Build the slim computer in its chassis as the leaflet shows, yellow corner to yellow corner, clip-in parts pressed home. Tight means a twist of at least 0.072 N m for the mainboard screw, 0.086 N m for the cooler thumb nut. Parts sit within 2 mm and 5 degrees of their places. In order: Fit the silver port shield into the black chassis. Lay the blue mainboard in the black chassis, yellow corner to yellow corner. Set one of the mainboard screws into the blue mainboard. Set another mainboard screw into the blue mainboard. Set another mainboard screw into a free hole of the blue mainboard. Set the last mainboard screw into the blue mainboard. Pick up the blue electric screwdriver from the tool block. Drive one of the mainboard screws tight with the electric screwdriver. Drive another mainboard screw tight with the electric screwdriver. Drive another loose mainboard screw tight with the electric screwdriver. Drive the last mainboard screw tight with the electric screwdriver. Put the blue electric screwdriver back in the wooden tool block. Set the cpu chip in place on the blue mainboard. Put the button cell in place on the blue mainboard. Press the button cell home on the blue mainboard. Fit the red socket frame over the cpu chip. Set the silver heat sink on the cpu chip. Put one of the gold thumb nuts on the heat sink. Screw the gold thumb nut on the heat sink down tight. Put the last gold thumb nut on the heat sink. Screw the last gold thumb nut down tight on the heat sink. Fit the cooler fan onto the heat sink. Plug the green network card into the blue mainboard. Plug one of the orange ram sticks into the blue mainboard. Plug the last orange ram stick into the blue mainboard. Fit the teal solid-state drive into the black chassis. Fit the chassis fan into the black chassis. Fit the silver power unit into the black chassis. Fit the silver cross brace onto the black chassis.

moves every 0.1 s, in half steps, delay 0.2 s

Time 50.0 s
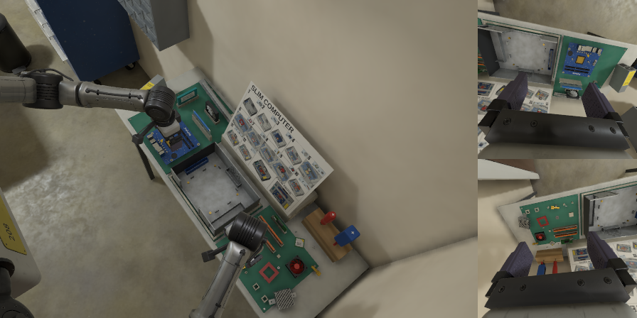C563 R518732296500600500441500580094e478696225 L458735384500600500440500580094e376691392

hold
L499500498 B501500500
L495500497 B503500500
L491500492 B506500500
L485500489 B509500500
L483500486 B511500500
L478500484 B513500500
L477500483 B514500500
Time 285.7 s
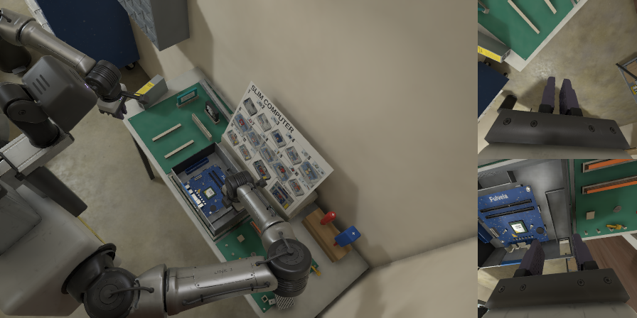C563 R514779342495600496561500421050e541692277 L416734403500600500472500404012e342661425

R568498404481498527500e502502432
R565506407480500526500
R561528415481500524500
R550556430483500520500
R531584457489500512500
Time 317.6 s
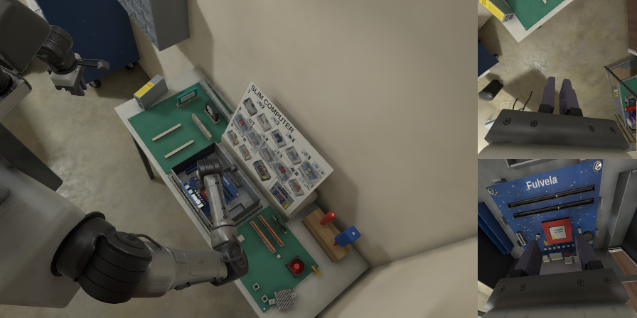C563 R492798364500600500561500420058e507736285 L393707405500600500493500400012e316634411

hold
R500500500
hold
hold
hold
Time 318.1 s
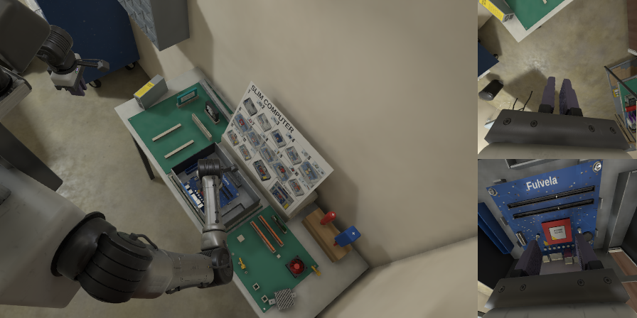C563 R492798364500600500561500420058e498742283 L393707405500600500493500400012e316634411

R503472497501502502512
R508446491501510502500
R522434468500532500500e508498464
R535440446500554500500
R545462429501570502500
R552482426501576502500
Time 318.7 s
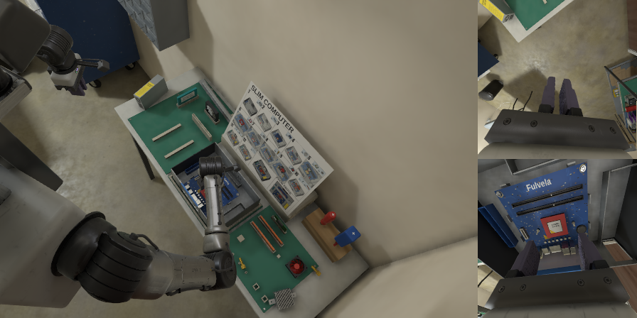C563 R494789361500600500552501415070e500742279 L393707405500600500493500400012e316634411

R552496423500578503500e481506426
R551500424500578503500e474508430
R551502424500576503500e470506436
R552502426500576503500e469504440
R552502426501576504500e466504445
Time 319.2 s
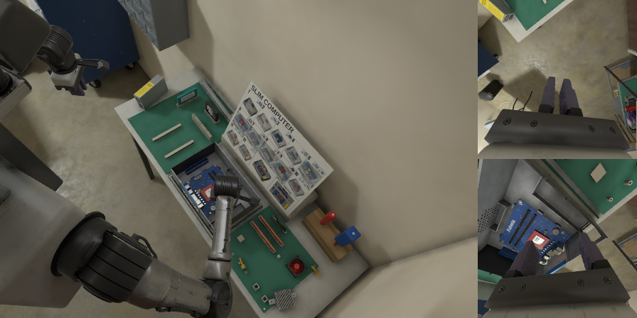C563 R507783342498600502488502401070e497743261 L393707405500600500493500400012e316634411

R550502427501576504500e464504452
R551500424498578504500e463504461
R552500426498578504500e464504468
R550502427498576504500e464506473
R551502424498576504500e465506481
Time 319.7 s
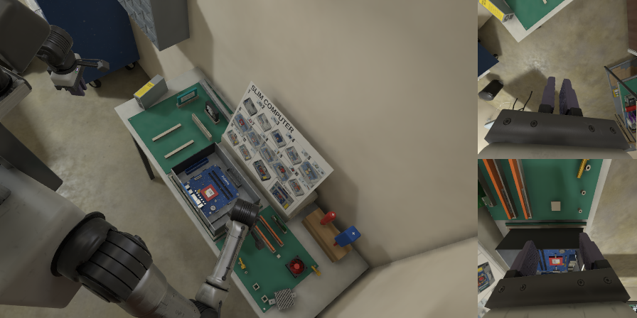C563 R519784325497600505432501427070e488744247 L393707404500600500493500400012e316634411

R549500425498576504500e467506489
R552500426498576507500e472506495
R553502427498574507500e479508503
R552502426497576505500
R550500427497576505500
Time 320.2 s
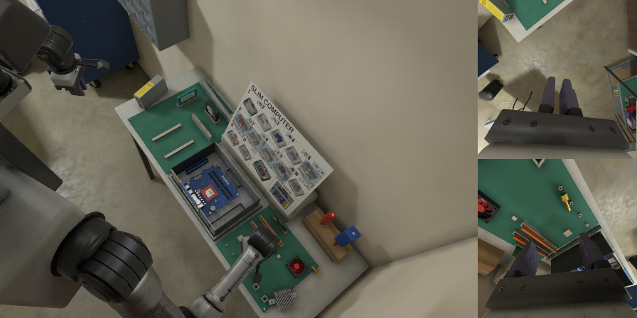C563 R534784303495600506400496495070e479745242 L393707405500600500493500400012e316633411

R550500427498576507500
R553500427498576507500
R552500426497576508500
R552500426497576508500
R550504427495574507500
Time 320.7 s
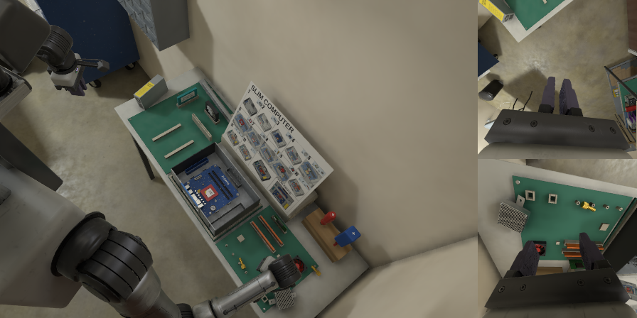C563 R548784283494599509421490561070e477747245 L393707405500600500493500400012e316634411

R546528437497564505500
R536556450497552505500
R520566472497530503500
R508558491
R501534502
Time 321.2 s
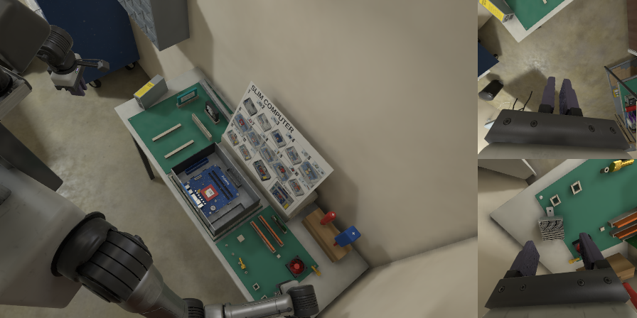C563 R559788267493599510467488594070e482747249 L393707404500600500493500400012e316634411

R498514501
Re498502507
R500500500500500500500
hold
hold
